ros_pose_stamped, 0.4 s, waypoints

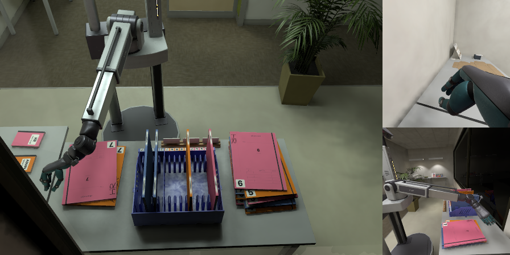R 824 -406 215, 57 -30 -76, -23 -95 20, 13, tips 15 34 122, 21 62 123, 4 62 123, -13 62 120, -28 64 107. Base. Camera 1561 -9 1359, -63 17 -76, 22 97 3
pose: {position: {x: 0.8243, y: -0.4060, z: 0.2152}, orientation: {x: 0.936, y: -0.076, z: 0.317, w: 0.135}}
gripper: {position: 0.0127}
thumb: {thumb_x: 0.0147, thumb_y: 0.0342, thumb_z: 0.1222}
index: {index_x: 0.0210, index_y: 0.0617, index_z: 0.1226}
middle: {middle_x: 0.0043, middle_y: 0.0619, middle_z: 0.1232}
ring: {ring_x: -0.0127, ring_y: 0.0623, ring_z: 0.1196}
little: {little_x: -0.0278, little_y: 0.0636, little_z: 0.1075}
base: {forward: 0.0000, left: 0.0000, turn_left: 0.000}

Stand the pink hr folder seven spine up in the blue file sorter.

pose: {position: {x: 0.8251, y: -0.4042, z: 0.1065}, orientation: {x: 0.936, y: -0.072, z: 0.319, w: 0.135}}
gripper: {position: 0.0425}
thumb: {thumb_x: 0.0147, thumb_y: 0.0169, thumb_z: 0.1222}
index: {index_x: 0.0210, index_y: 0.0776, index_z: 0.1233}
middle: {middle_x: 0.0043, middle_y: 0.0779, middle_z: 0.1232}
ring: {ring_x: -0.0127, ring_y: 0.0783, ring_z: 0.1196}
little: {little_x: -0.0273, little_y: 0.0793, little_z: 0.1066}
base: {forward: -0.0001, left: 0.0001, turn_left: 0.000}
